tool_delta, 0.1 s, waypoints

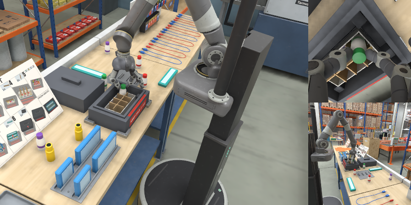R -65 835 1197, 3 100 1, 92 -4 38, 20, tips 0 -24 175, 30 95 176, 0 20 177, -30 95 176. Base. Camera 965, 7 61 79, 99 -12 0

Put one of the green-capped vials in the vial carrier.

R499499508500500499486t500508497i500500500m500487495r500500500 B500500500
